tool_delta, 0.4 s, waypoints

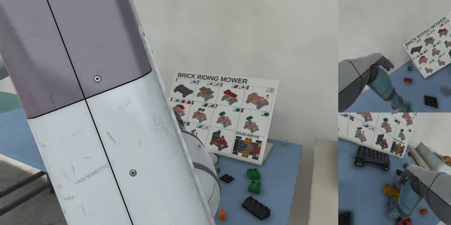R 77 442 629, 0 100 0, 89 0 45, 22, tips 24 29 133, 25 87 135, 9 55 93. L -191 142 994, 0 100 0, -56 0 -83, 119, tips 21 14 152, 30 -130 154, 6 -130 154. Base. Camera 447, 0 31 95, 100 1 0

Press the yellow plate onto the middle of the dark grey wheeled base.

R500500508500500500499t500500500i500500500m500500499 L500500500t500500500 B501500500
